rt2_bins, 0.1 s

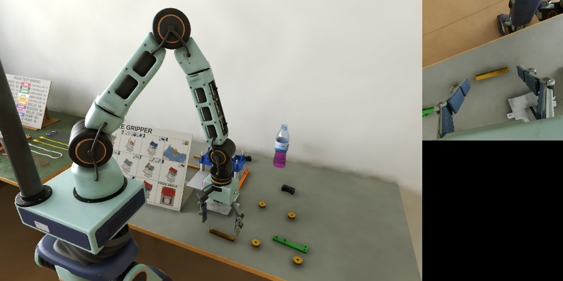R 205 -308 59, 0 0 -100, 9 100 0, 112. Base. Camera -457 -562 743, 81 35 -46, 40 -92 0

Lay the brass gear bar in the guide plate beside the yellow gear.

0 128 128 128 128 128 128 47 128 128 128
